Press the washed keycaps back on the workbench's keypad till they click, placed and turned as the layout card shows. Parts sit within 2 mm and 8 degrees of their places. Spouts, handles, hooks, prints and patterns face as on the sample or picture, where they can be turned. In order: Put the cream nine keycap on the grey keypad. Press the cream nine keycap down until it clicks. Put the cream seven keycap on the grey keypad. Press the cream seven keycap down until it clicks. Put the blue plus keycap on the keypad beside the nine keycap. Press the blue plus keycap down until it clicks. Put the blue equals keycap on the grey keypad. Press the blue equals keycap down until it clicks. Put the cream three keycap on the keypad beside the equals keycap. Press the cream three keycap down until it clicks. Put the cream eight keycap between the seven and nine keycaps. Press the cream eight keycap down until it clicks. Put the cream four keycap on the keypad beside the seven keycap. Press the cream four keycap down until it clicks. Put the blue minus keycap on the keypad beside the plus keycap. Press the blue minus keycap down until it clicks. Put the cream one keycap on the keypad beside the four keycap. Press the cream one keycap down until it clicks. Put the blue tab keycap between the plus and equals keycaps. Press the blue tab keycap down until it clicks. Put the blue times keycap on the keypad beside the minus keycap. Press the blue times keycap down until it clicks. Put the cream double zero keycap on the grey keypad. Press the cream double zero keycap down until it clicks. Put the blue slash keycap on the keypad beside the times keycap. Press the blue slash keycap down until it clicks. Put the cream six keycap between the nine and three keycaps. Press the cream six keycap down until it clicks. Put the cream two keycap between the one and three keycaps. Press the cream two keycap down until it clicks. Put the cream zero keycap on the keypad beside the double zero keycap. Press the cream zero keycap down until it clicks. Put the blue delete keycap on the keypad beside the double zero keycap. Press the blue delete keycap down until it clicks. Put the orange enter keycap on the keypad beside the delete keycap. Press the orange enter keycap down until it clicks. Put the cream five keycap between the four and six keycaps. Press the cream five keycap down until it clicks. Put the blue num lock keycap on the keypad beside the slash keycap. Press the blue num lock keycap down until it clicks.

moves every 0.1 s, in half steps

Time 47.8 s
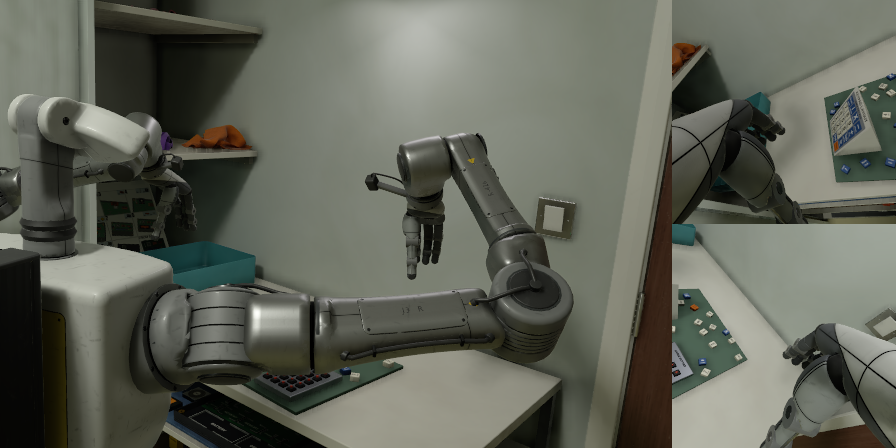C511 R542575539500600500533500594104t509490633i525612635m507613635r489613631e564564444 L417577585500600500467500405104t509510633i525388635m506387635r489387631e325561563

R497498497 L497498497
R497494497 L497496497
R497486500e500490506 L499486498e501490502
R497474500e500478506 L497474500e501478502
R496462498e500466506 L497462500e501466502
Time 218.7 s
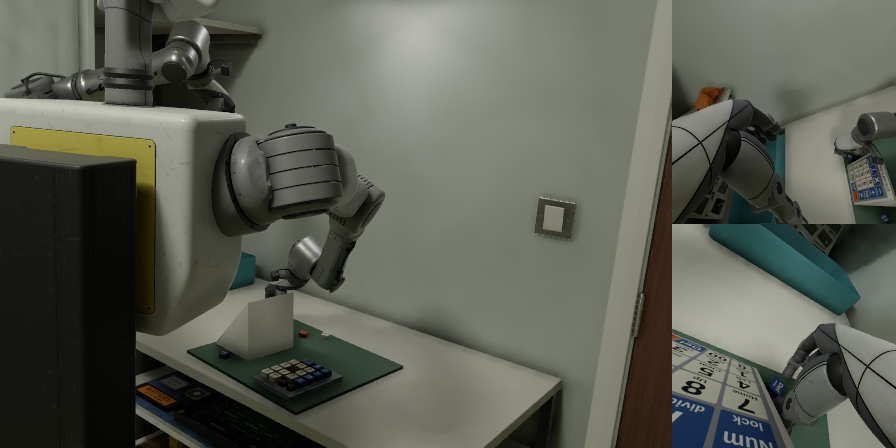C511 R471646635500600499445501584013t516530622i518572624m506547580r489543571e510548545 L436530605500600500467500405104t509510633i525388635m506387635r489387631e345514583

R490510501
hold
hold
hold
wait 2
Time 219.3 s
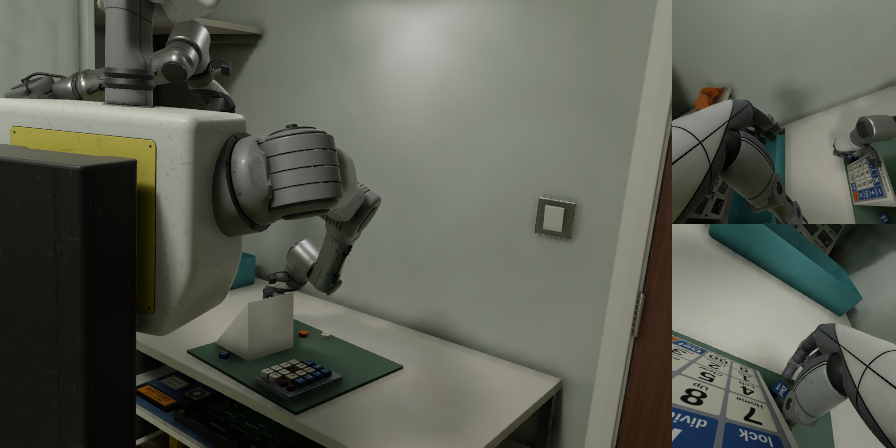C511 R470647635500600500445500584013t516530622i518572624m506547580r489543571e508550545 L436530605500600500467500406104t509510633i525388635m506387635r489387631e345514583

hold
R503496495
hold
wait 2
R500502497i500499500
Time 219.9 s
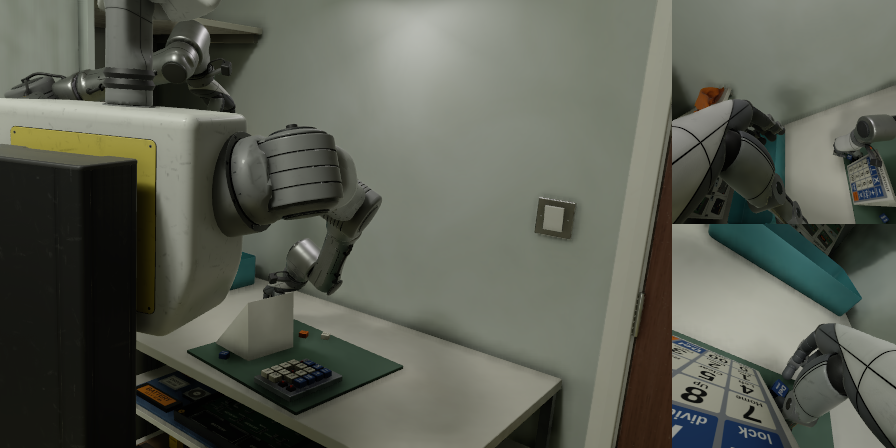C511 R470647635500600500445500584013t516530622i518572624m506547580r489543571e508550545 L436530605500600500467500406104t509510633i525388635m506387635r489387631e345514583

R500506497500498500500t500504499i500496498m500500498r500500499
Rt500501500i499498500m500501500r500500501
Rt501504500i500496500r500500501
Rt500504501i500496501m500500501
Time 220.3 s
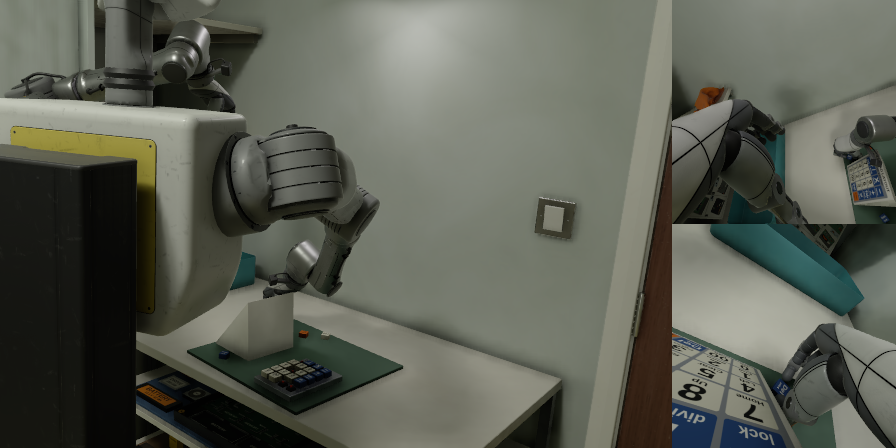C511 R470648636500600500445500583009t517533622i518569624m507547580r489543572e507551545 L436530605500600500467500405104t509510633i525388635m506387635r489387631e345514583

Ri501495500
Rt501505500i501495500r500500499
Rt500501499i500499499
Rt500504498i500496498m500500499r500500498
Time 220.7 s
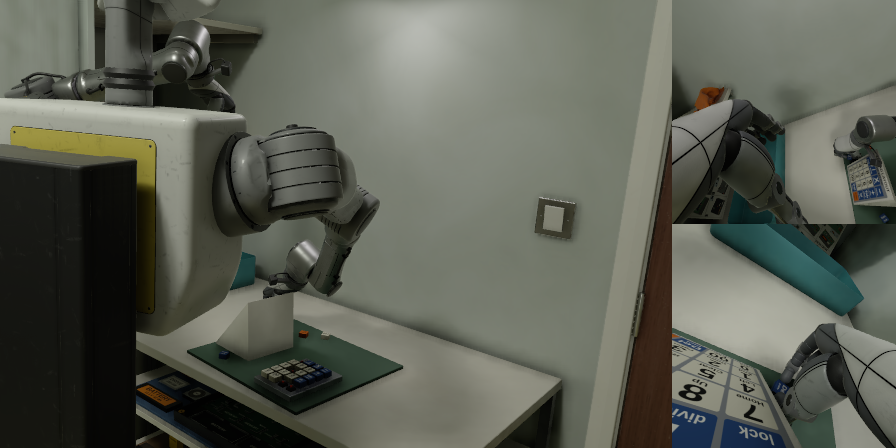C511 R470648636500600500445500583005t517535623i519566624m507547580r489543571e507551545 L436530605500600500467500406104t509510633i525388635m506387635r489387631e345514583

Rt501506498i501495498m500500496r500500497
Rr500500497
Rt500505499m500500497r500500497
Ri500496498m500500497r500500497
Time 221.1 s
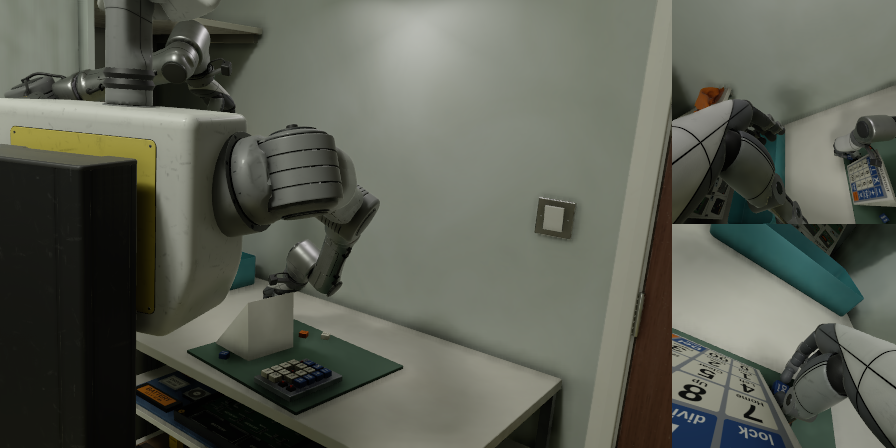C511 R470648636500600500445500583004t517536622i519565624m507547576r489543567e507551545 L436530605500600500467500406104t509510633i525388635m506387635r489387631e345514583

Rm500500497r500500497
R508492493m500500497r500500497
R515482490m500500497r500501497
R534474481
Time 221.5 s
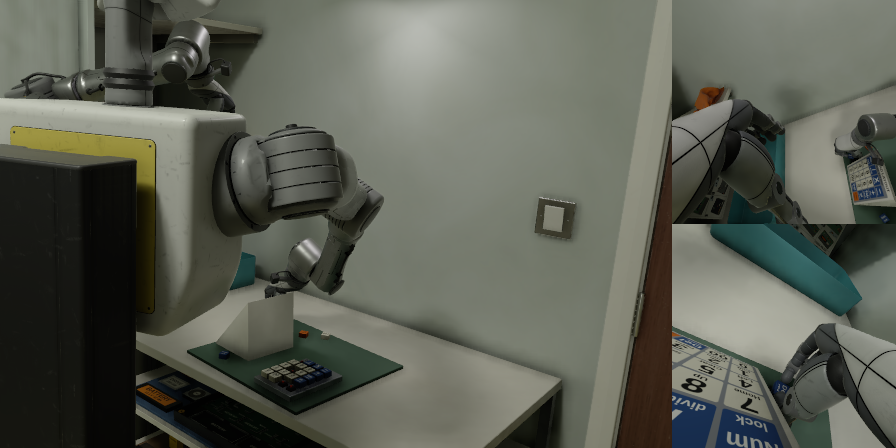C511 R471647635500600500444500583004t517536623i518565624m507547572r489544564e509549545 L436530605500600500467500406104t509510633i525388635m506387635r489387631e345514583

R550472472500498500500m500501498
R570472458500496500500m500501498r500501499
R579472448500496500500
R584476432500496500500
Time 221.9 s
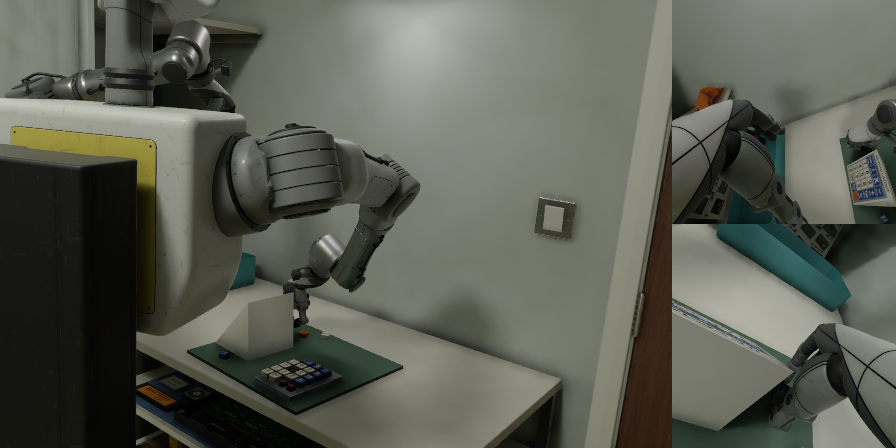C511 R483642628501600500443500582005t517536623i518565624m507548570r489545562e525540542 L436530605500600500467500406104t509510633i525388635m506387635r489387631e345514583

R582480424498496501500
R577482415498496501500
R569486409498494501500
R556488399
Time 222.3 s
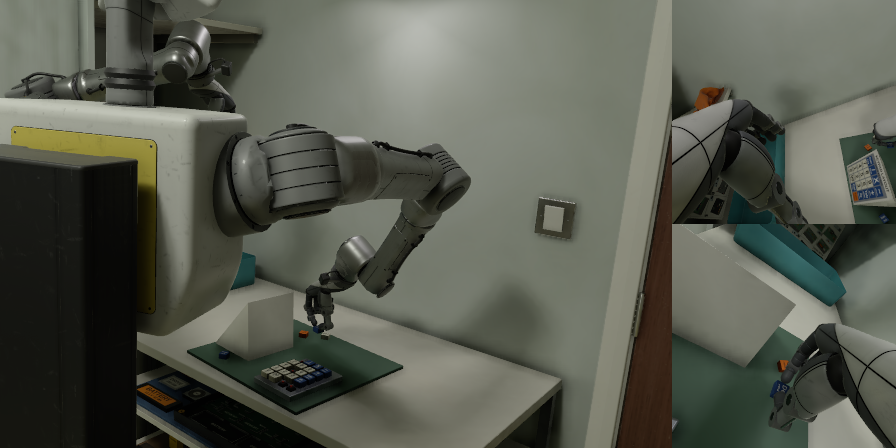C511 R500638609500600501440499580005t517536623i518565624m507548569r489545562e545533531 L436530605500600500467500406104t509510633i525388635m506387635r489387631e345514583

R542492392497496500500
R525492388497496500500
R510494386498494501500
R491496386498494501500
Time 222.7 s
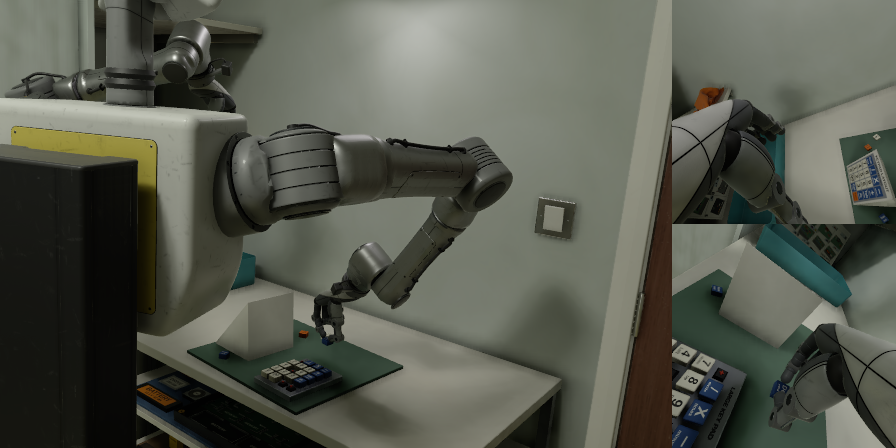C511 R504636587500600501438499578005t517536623i518565624m507548569r489545562e560528518 L436530605500600500467500406104t509510633i525388635m506387635r489387631e345514583

R477500388
R461502391497496500500
R452504396497494500500
R443504407e500504500
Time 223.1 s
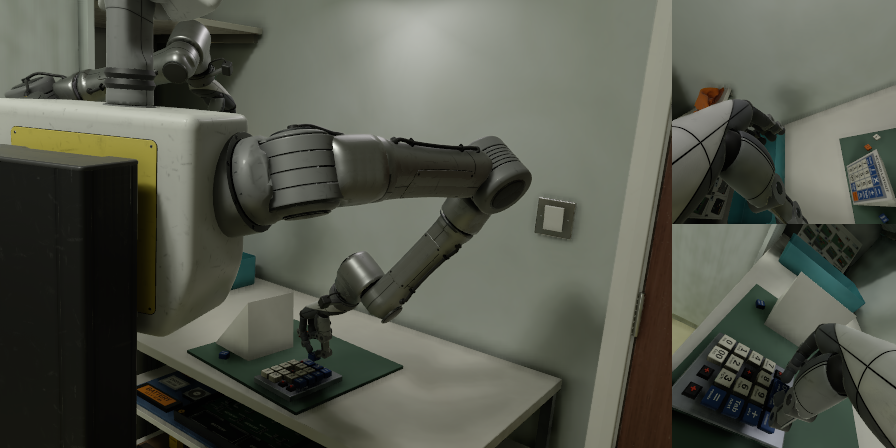C511 R496636566500600501435500576005t517536623i518565624m507548569r489545562e566527511 L436530605500600500467500406104t509510633i525388635m506387635r489387631e345514583

R440506415498496501500e494510508
R443508431498496501500
R452510444
R464510462499498498500
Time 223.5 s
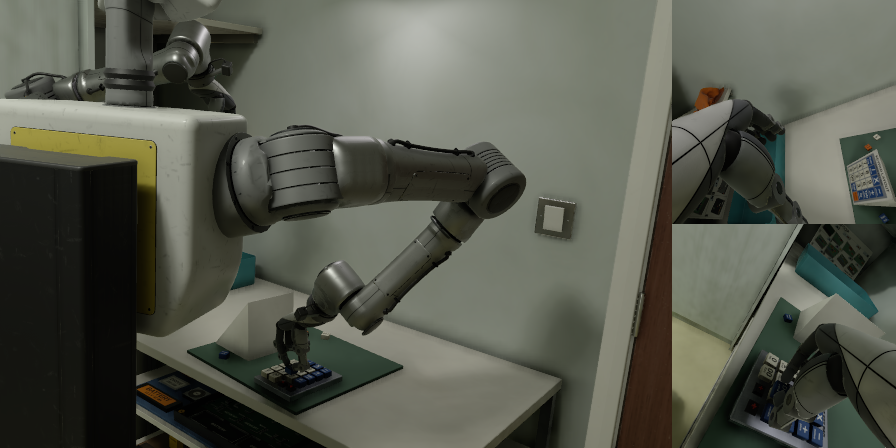C511 R486638554500600500434500575005t517536623i518565624m507548569r489545562e564530513 L436530605500600500467500406104t509510633i525388635m506387635r489387631e345515583

R476510476500498500500
R487506488
hold
hold
hold
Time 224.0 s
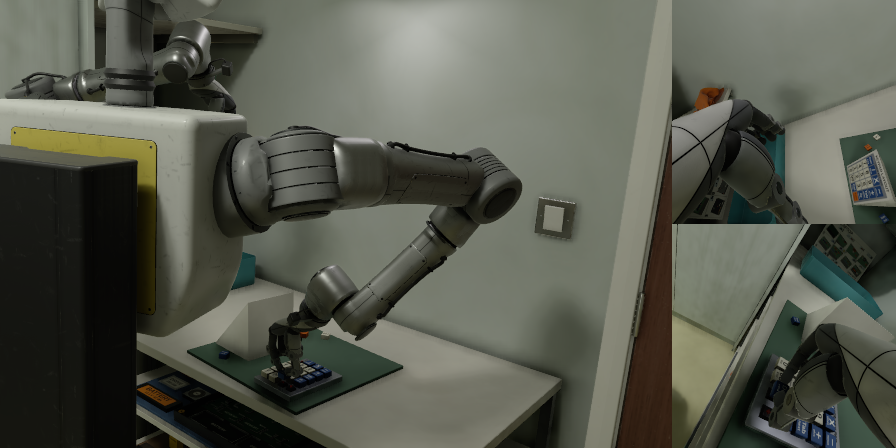C511 R482640551500600500433500575005t517536623i518565624m507548569r489545562e563532514 L436530605500600500467500406104t509510633i525388635m506387635r489387631e345515583

hold
hold
R498500501
hold
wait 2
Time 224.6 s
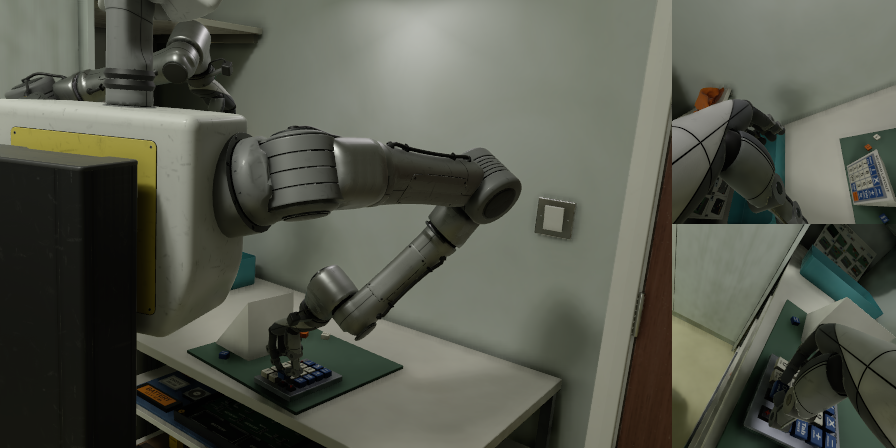C511 R482640551500600500433500575005t517536623i518565624m507548569r489545562e563533514 L436530605500600500467500406104t509510633i525388635m506387635r489387631e345515583

R497504497
R496510498500498500500
R496514498
R499512498
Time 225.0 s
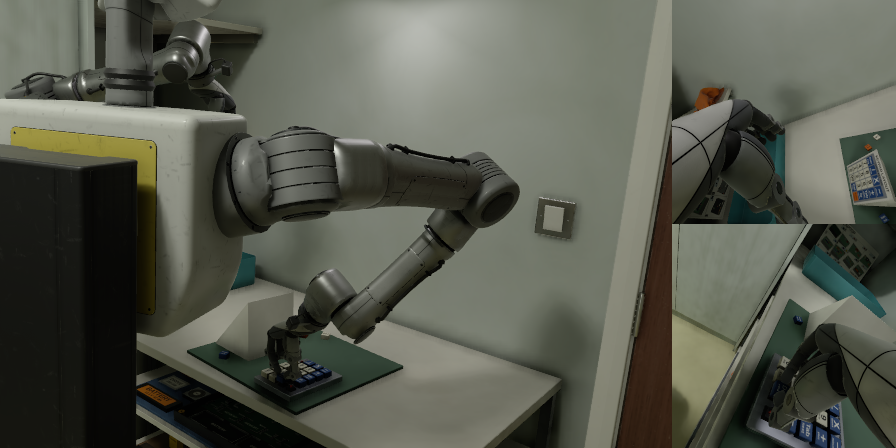C511 R481642551500600500433500574005t517536623i518565624m507548569r489545562e563534515 L436530605500600500467500406104t509510633i525388635m506387635r489387631e345515583

R500508497
R500504497i500497499
Rt500501500i500499500
R499500498t500499500i500501500
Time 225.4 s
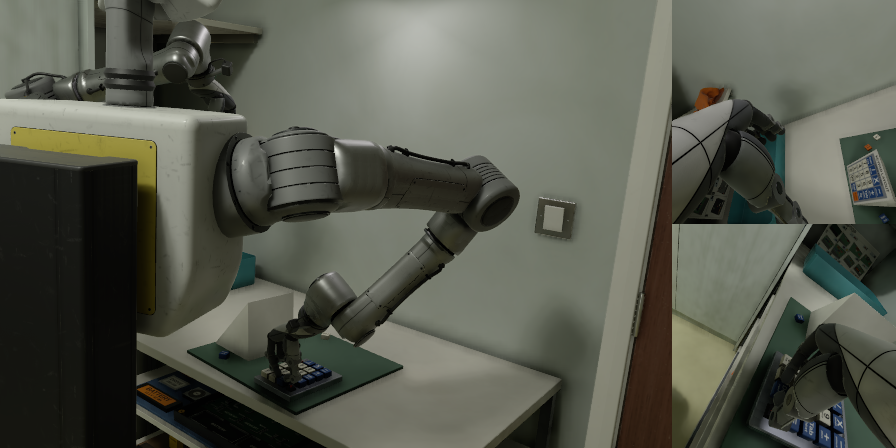C511 R482643551500600500433500574005t517536623i518566624m507548569r489545562e563536514 L436530605500600500467500406104t509510633i525388635m506387635r489387631e345515583

hold
Rt500498500i500501500
Rt500497500i500502500m500500501
Rt499497500i499503500
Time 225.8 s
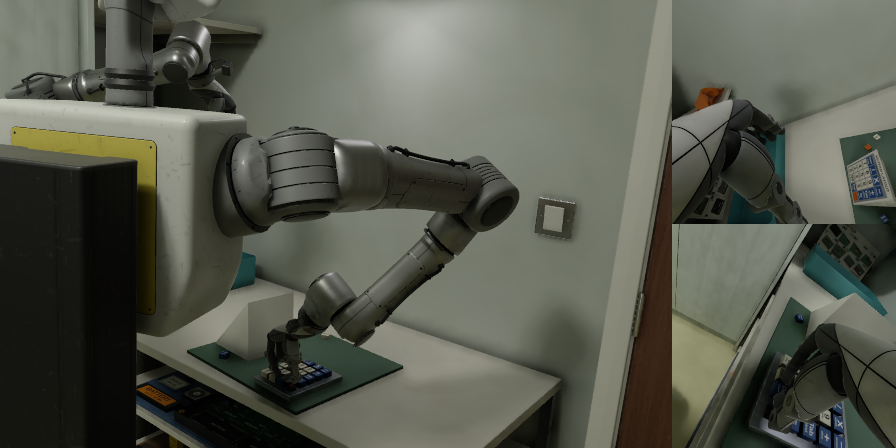C511 R482643551500600500433500574007t517534623i518566623m507548569r489545562e563536515 L436530605500600500467500406104t509510633i525388635m506387635r489387631e345515583

Ri499504500
hold
hold
R499496498i500502500
R499492498
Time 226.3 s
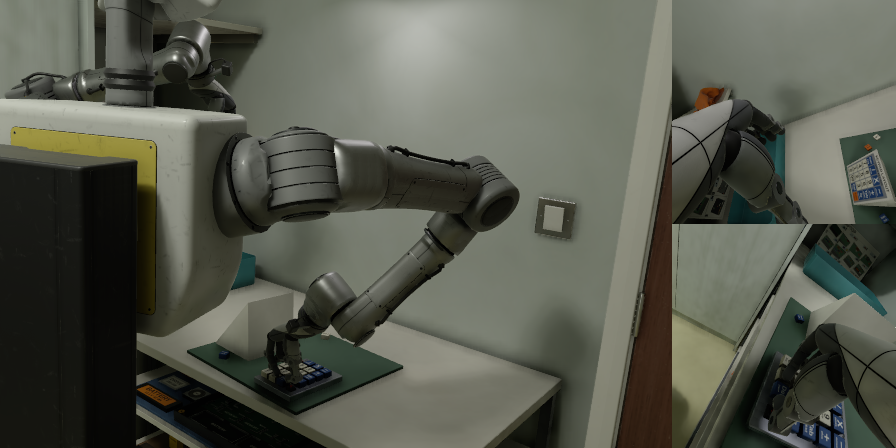C511 R482643551500600500433500574011t517532623i518570623m507548570r489545562e563536515 L436530605500600500467500406104t509510633i525388635m506387635r489387631e345515583

R502490499t500503500i500499501m500499510r500498509
R503492500t501506500i500496501
R505496503i500495500
Rt501506500i501494500
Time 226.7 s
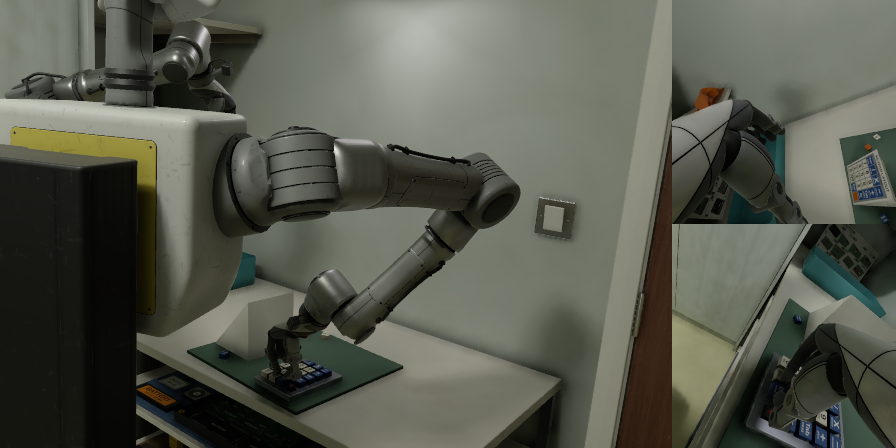C511 R482642551500600500433500574004t517537623i518568624m507547580r489543571e563535514 L436530605500600500467500406104t509510633i525388635m506387635r489387631e345515583

R503500500t501506500i501494500
R500502497t501506500i501494500
R500504497t501506500i501494500
R499508498i501494500
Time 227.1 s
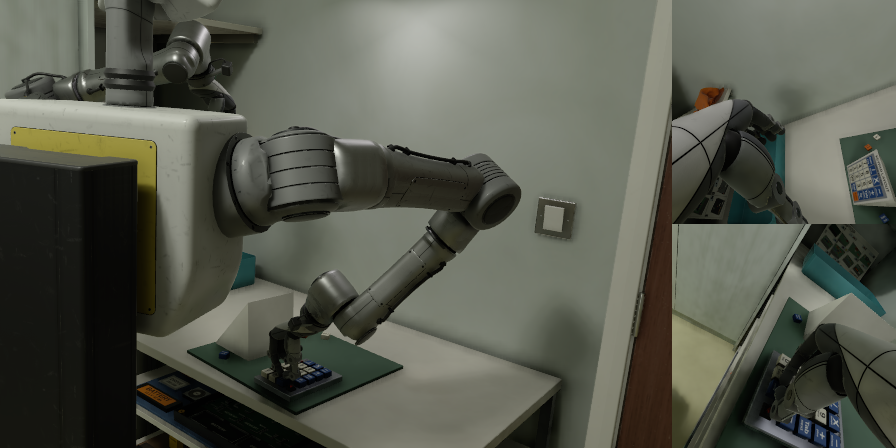C511 R482642552500600500433500574000t518544623i519561624m507547580r489543571e563535514 L436530605500600500467500406104t509510633i525388635m506387635r489387631e345515583

R499514498i500494500
R499518496t500504499i500497499
R502524496t500506498i500496498m500500497r500501497e494516505
R503528495t501507498i501496498r500500497e493522504
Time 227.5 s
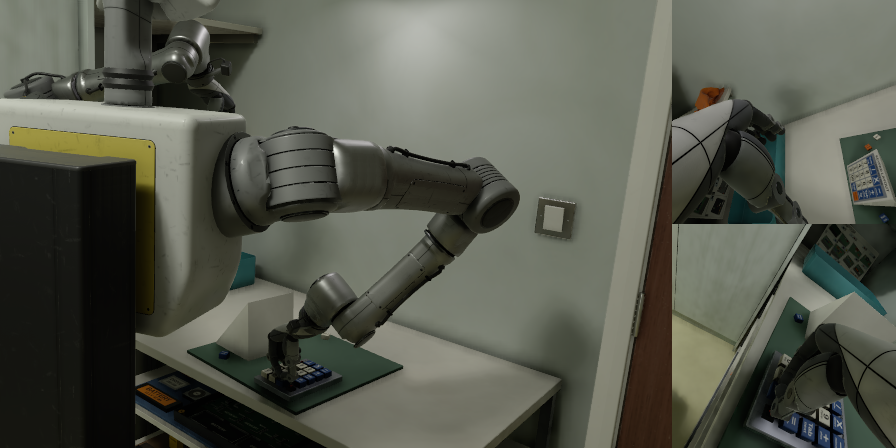C511 R482644552499600500433499574000t519546622i520557622m507547579r489543571e563537514 L436530604500600500467500405104t509510633i525388635m506387635r489387631e345515583

R505528496m500500496r500500497
R505528496m500500497r500500497
Rm500500497r500500497
Rt500505500m500500497r500500497
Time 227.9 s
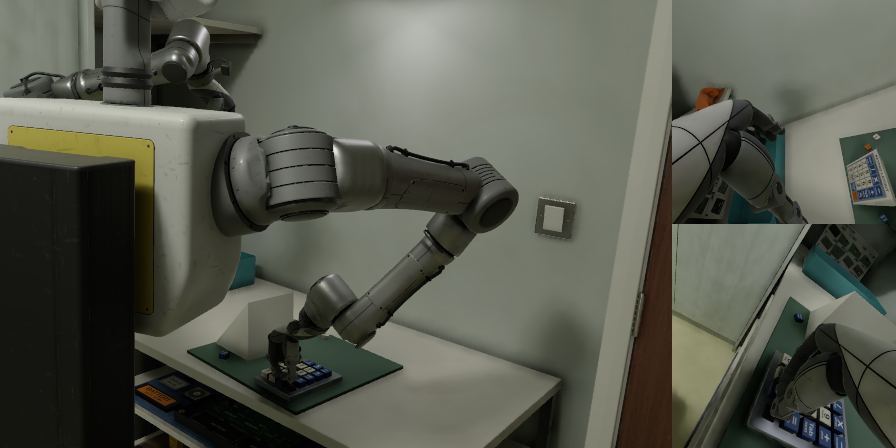C511 R482644552499600501433499574000t519546621i520557621m507547575r489544566e562537514 L436530604500600500467500406104t509510633i525388635m506387635r489387631e345515583

Rm500500497r500501497
R505524496
R505506496t499500501i499501501m500500501r500500501
R506486498t498491502i498509502m500501504r500499505
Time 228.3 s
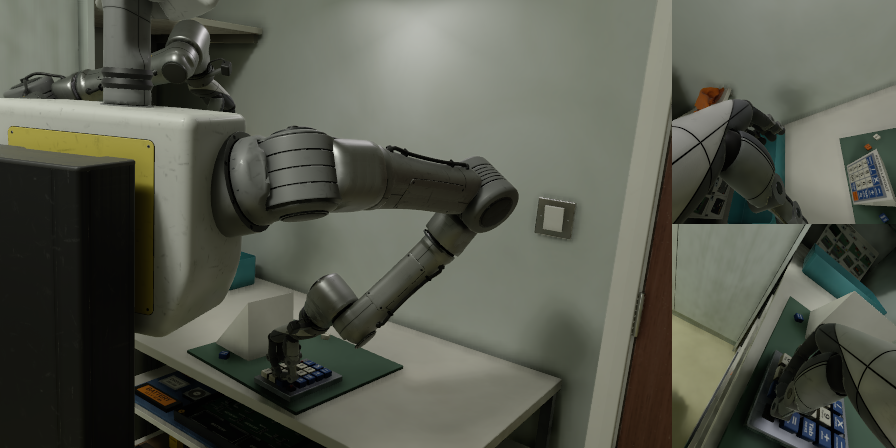C511 R482644552499600500433499574000t519546621i520558622m507547572r489544564e562536515 L436530605500600500467500406104t509510633i525388635m506387635r489387631e345515583

R510478502t498484501i498514502m500500505r500499506
R515476511m500501504r500500506
R527482522
R538486538500498500500m500500502
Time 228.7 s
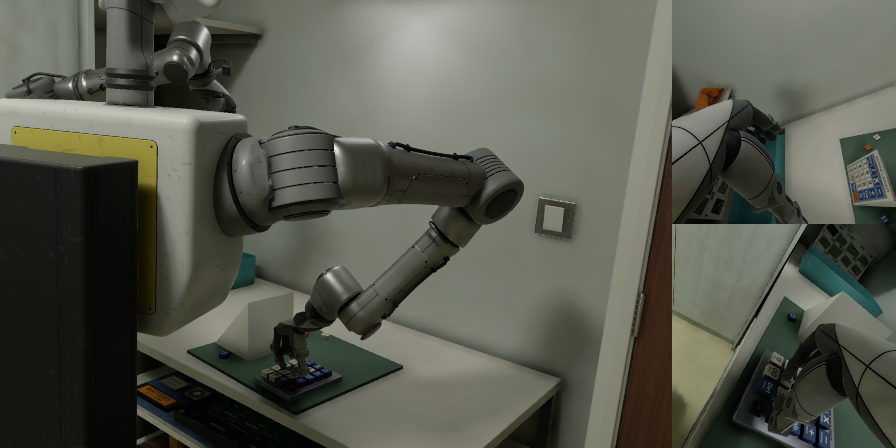C511 R486640554500600500433500574012t516531622i518571624m507548578r489544571e564532513 L436530605500600500467500406104t509510633i525388635m506387635r489387631e345514583

R551488559500496500500m500499503
R557492578500496500500t500499500
R556494592502496499500
R548498599502496499500
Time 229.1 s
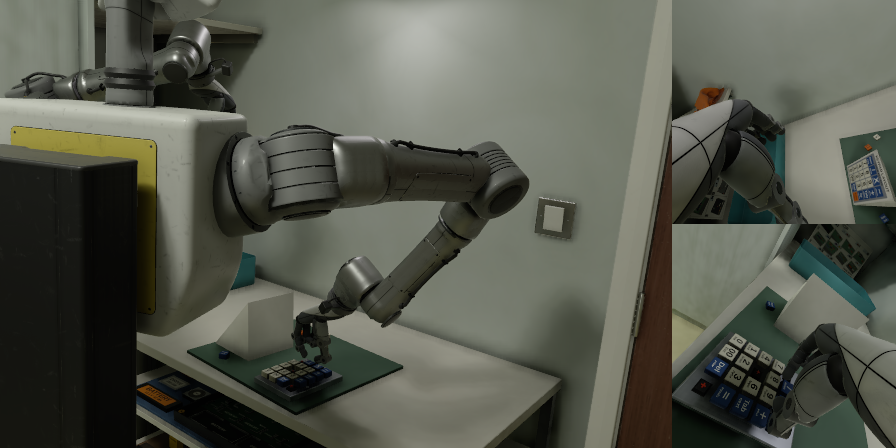C511 R497639569500600500431500572013t516530622i518572624m507547580r489544571e565530512 L436530605500600500467500405104t509510633i525388635m506387635r489387631e345514583

R535500605500496500500
R523504607500496500500
R509504611502496499500
R498508610502496499500
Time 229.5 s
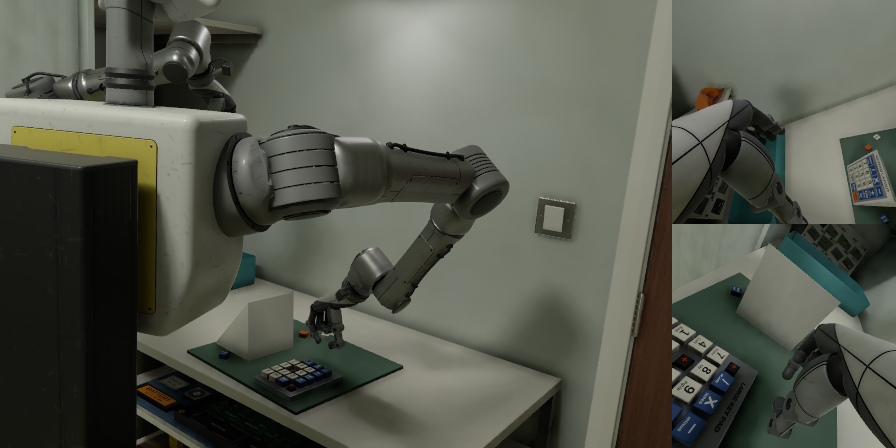C511 R503640591500600499428500570013t516530622i518572624m507547581r489544571e558533521 L436530605500600500467500405104t509510633i525388635m506387635r489387631e345514583

R484510609502496499500e429546556
R472512606e419554557
R462516599502498499500e408558556
R455516589503496500500e400558555
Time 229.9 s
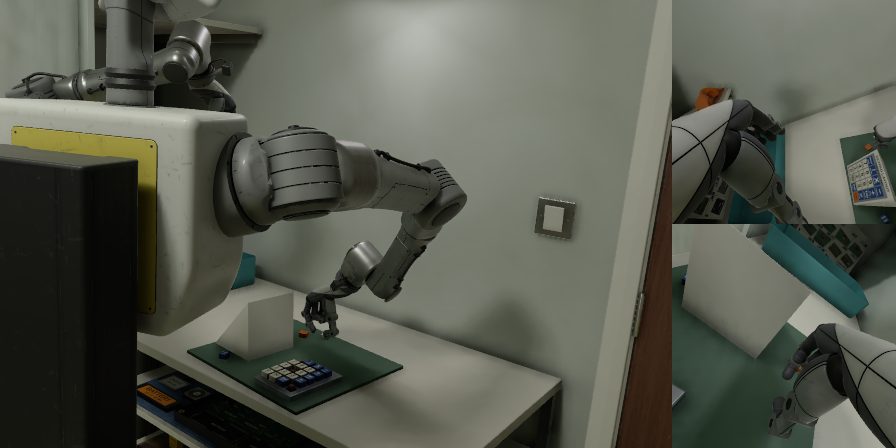C511 R499642611500600499427501568013t516530622i518572624m507547581r489544571e542542533 L436530605500600500467500405104t509510633i525388635m506387635r489387631e345514583

R454516572e405560543
R459514557503498500500
R469518535502498499500
R480516520
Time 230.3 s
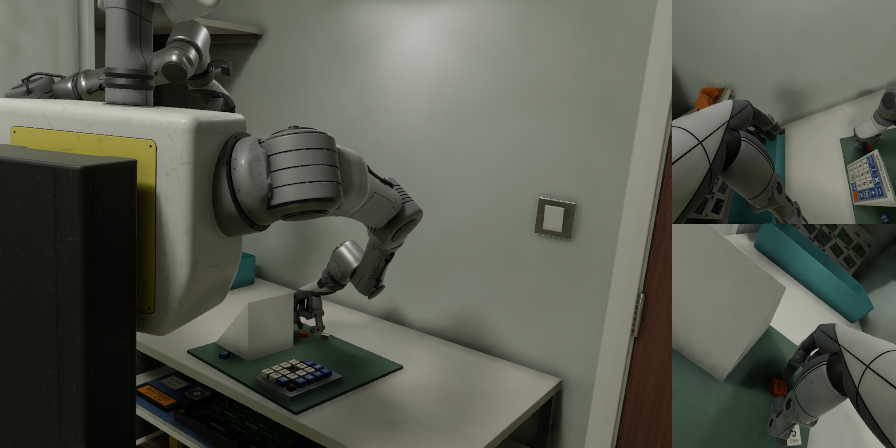C511 R490646627499600499425500566013t516530622i518572624m507547581r489544571e525552539 L436530605500600500467500405104t509510633i525388635m506387635r489387631e345514583

hold
R499502498
R502498496
hold
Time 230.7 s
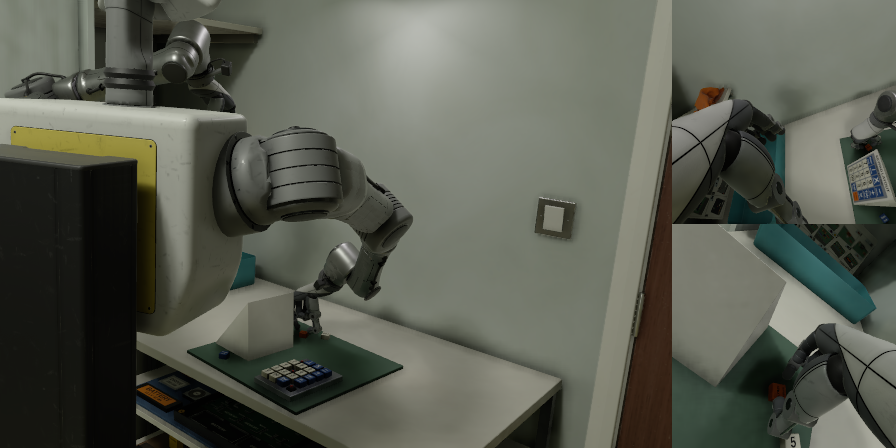C511 R489647628500600499425500566013t516530622i518572624m507547581r489544571e523554540 L436530605500600500467500406104t509510633i525388635m506387635r489387631e345514583

hold
hold
R502496493
hold
hold
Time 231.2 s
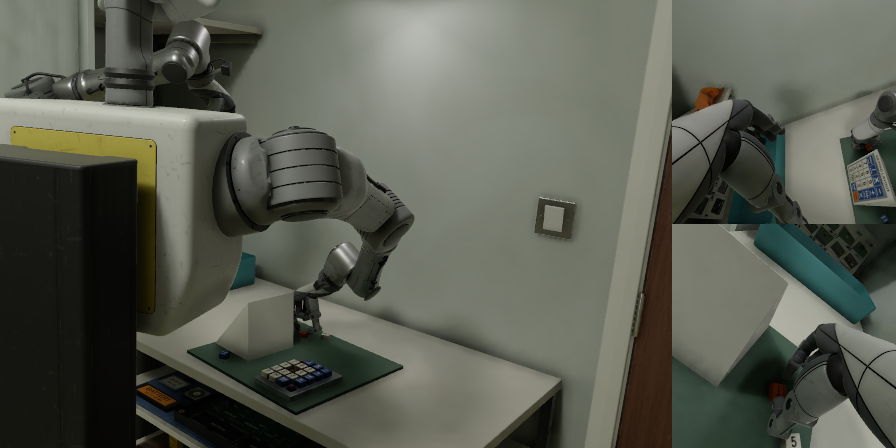C511 R489647628500600500425500566013t516530622i518572624m507547581r489544571e523553539 L436530605500600500467500405104t509510633i525388635m506387635r489387631e345514583

R500498494
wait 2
R500502494500502500500i500499500
R502506493502504499500t500503500i500496499m500500498r500500499
Rt500501500i500498500m499500500r500499500
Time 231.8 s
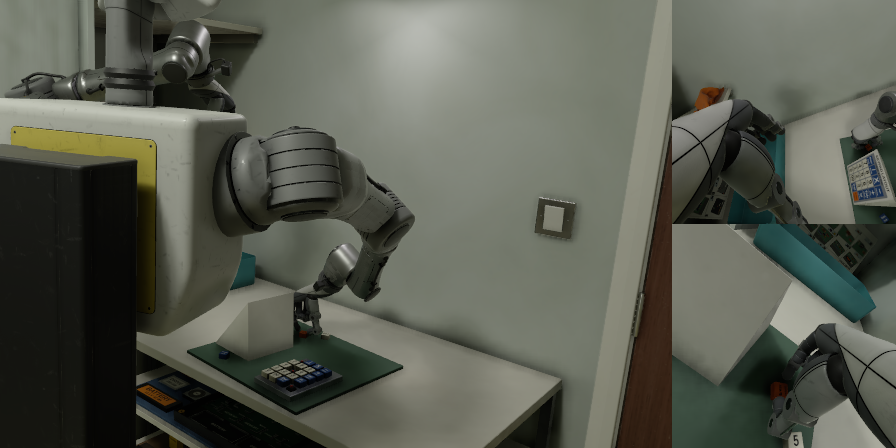C511 R489648628500600500425500567013t516530622i518571624m507547581r489544571e524554539 L436530605500600500467500406104t509510633i525388635m506387635r489387631e345514583

R502500496t501504500i501496500
Rt501505500i501495500m500500501
hold
Rt500502500
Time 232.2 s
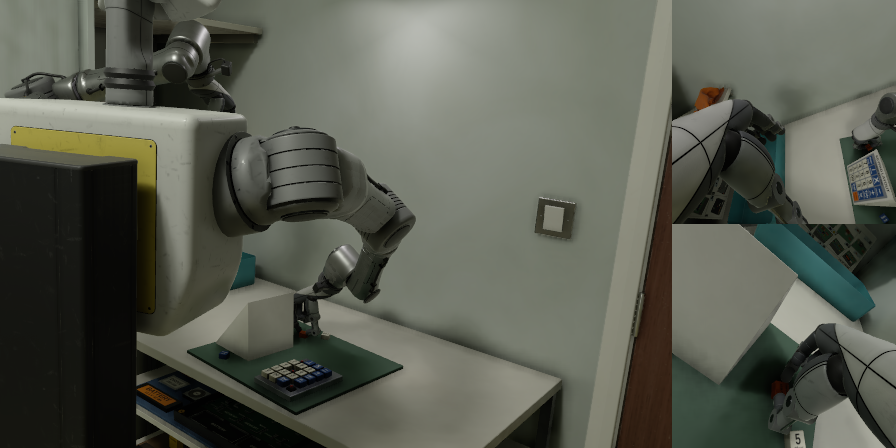C511 R489649628500600500426500567007t517534622i519567624m507546580r489543571e524554539 L436530605500600500467500406104t509510633i525388635m506387635r489387631e345514583

Rt500502499i500497498m500501499r500501499
Rt500505498i500495497m500500497r500500497
Rm500500496r500500497
Rt500505499r500500497
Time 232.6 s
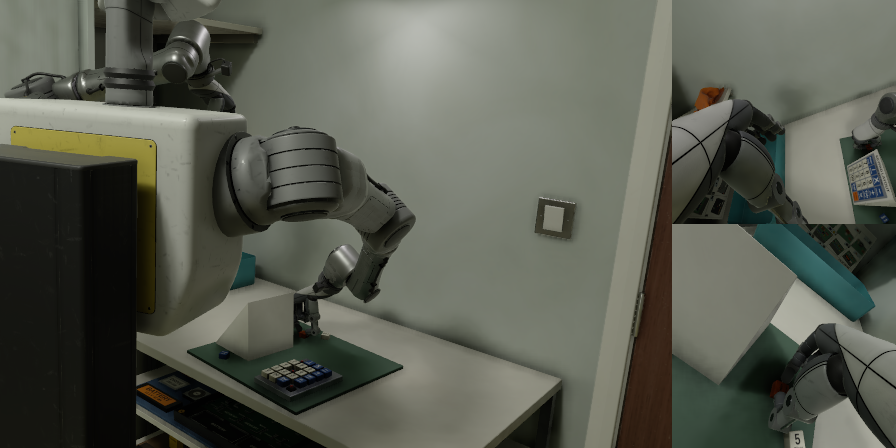C511 R489649628500600500426500567005t517535622i519565623m507547577r489543569e524554539 L436530605500600500467500406104t509510633i525388635m506387635r489387631e345514583

Rt500504499i501496499m500500497r500500497
Rt500504499m500500497r500500497
R502496496t500504499m500500497r500500497
R506490489500494500500t500504499m500500497r500501497
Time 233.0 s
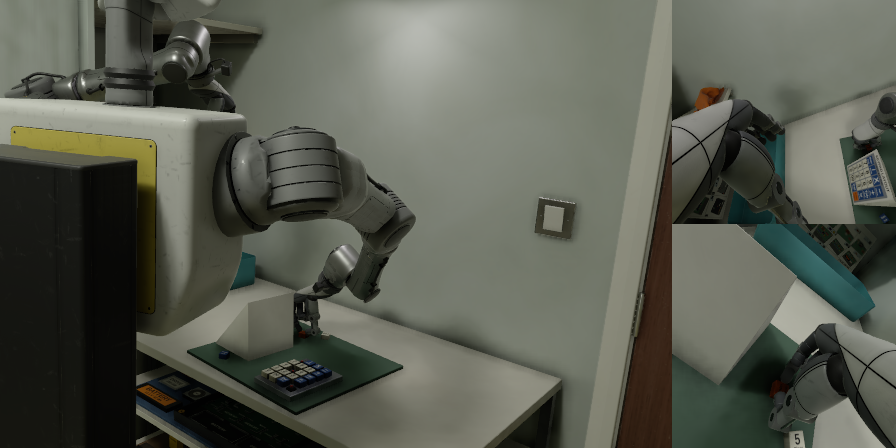C511 R489648628500600500426500567005t517535622i519565623m507547574r489543566e524554539 L436530605500600500467500406104t509510633i525388635m506387635r489387631e345514583

R513484481500484500500
R522478470500468500500t500504499m500501497r500501498
R532474457498452501500
R540472442498434501500t500504499r500501499
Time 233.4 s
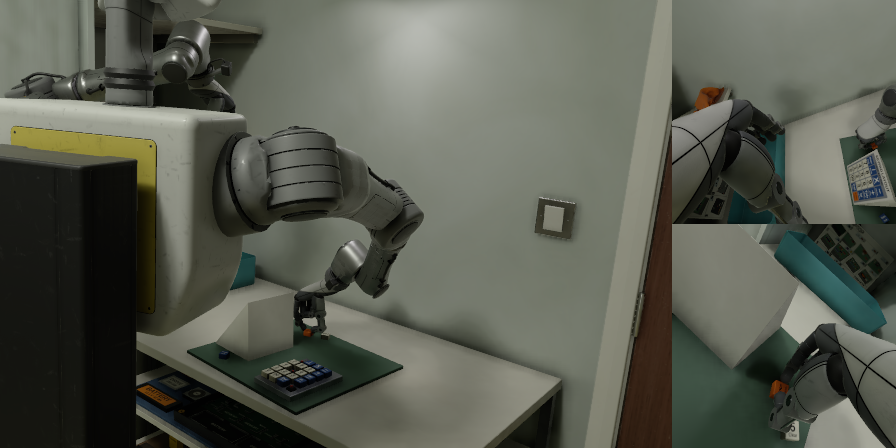C511 R493645623501600500414500551005t517535622i519565623m507548570r489545563e528551538 L436530605500600500467500406104t509510633i525388635m506387635r489387631e345514583

R542472429498422501500
R540472418500414500500
R536472410498410501500
R532474406497408500500
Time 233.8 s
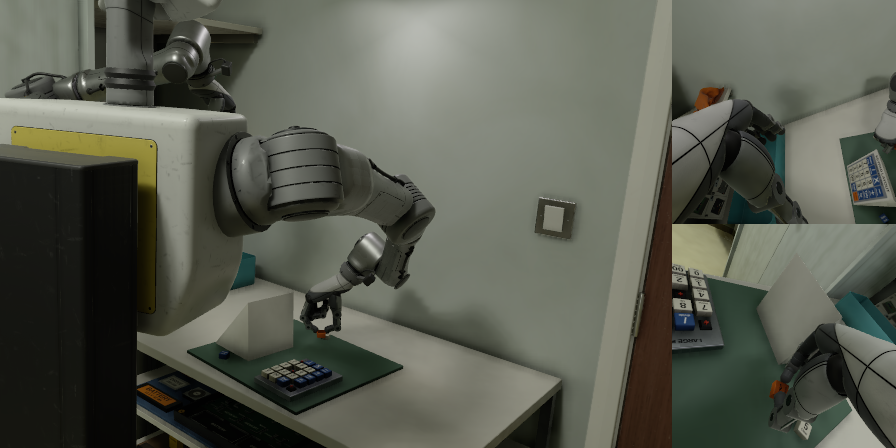C511 R500640610500600502400500503005t517535622i519565623m507548570r489545562e532548537 L436530605500600500467500406104t509510633i525388635m506387635r489387631e345514583

R524476403497408500500
R517478401496408498500
R507480401496410498500
R500484402496408498500
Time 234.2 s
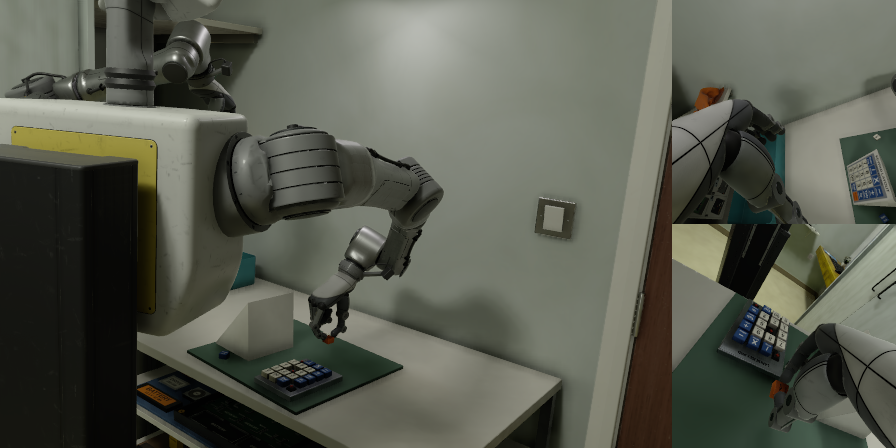C511 R504636591500600501418501443005t517535622i519565623m507548570r489545562e535539537 L436530605500600500467500406104t509510633i525388635m506387635r489387631e345514583

R493486400497408500500
R484488402497408500500
R477492403497410497500e479458513
R467496407497408497500e475476514
